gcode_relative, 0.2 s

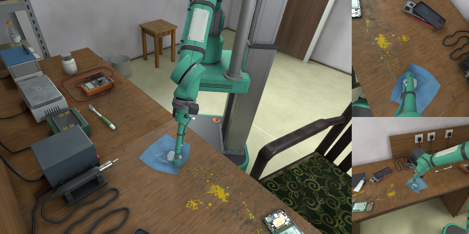R 161 625 -7, 7 39 -92, 89 39 23, 40. Camera 136 1080 609, 5 -75 -66, -100 -8 2

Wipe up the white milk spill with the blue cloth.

G91 G1 X-16.1 Y16.8 Z-0.1 A0.3 B0.3 C1.6 S40.0
